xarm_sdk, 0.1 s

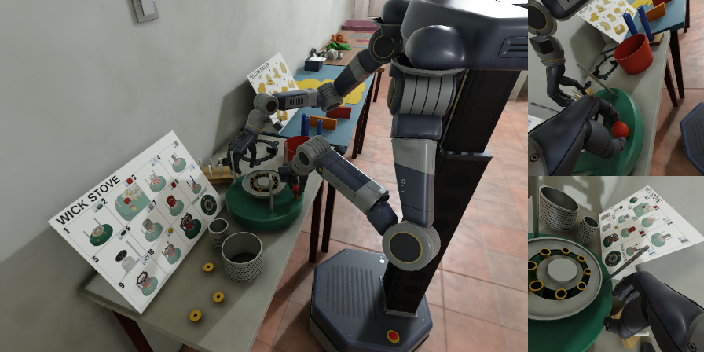R 528 -13 95, 1 2 -100, 66 75 2, 40, tips 15 19 124, 21 74 125, 4 75 125, -12 75 122, -28 77 109. L 332 78 93, 0 0 -100, -55 83 0, 24, tips 15 -27 124, 24 -67 125, 6 -65 125, -10 -43 56, -22 -42 51. Base. Camera 265 828 700, 18 -78 -59, -98 -20 -4
right.set_servo_cartesian([528.2, -12.6, 95.3, 178.8, -0.1, 138.4])
right.set_gripper_position(355)
right.move_thumb(15.2, 19.3, 124.1)
right.move_index(21.0, 74.2, 125.1)
right.move_middle(4.1, 74.5, 125.3)
right.move_ring(-12.4, 75.2, 121.8)
right.move_little(-27.5, 76.6, 109.5)
left.set_servo_cartesian([332.2, 78.2, 93.5, 180.0, 0.0, -146.6])
left.set_gripper_position(215)
left.move_thumb(14.9, -26.6, 124.1)
left.move_index(23.6, -66.6, 125.1)
left.move_middle(6.2, -65.2, 124.8)
left.move_ring(-10.1, -43.2, 55.7)
left.move_little(-21.9, -41.9, 50.9)
base.move(0.0, 0.0, 0.0)

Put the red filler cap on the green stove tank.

right.set_servo_cartesian([528.2, -12.8, 95.3, 178.9, -0.1, 138.4])
right.set_gripper_position(356)
right.move_thumb(15.3, 19.0, 124.2)
right.move_index(20.9, 74.4, 124.5)
right.move_middle(4.0, 74.7, 125.4)
right.move_ring(-12.5, 75.0, 121.7)
right.move_little(-27.4, 77.4, 108.8)
left.set_servo_cartesian([331.9, 78.7, 87.1, 180.0, -0.1, -146.6])
left.set_gripper_position(82)
left.move_thumb(15.9, -39.5, 121.0)
left.move_index(22.9, -60.0, 123.4)
left.move_middle(6.1, -59.7, 122.8)
left.move_ring(-10.4, -42.6, 55.9)
left.move_little(-21.6, -41.9, 50.9)
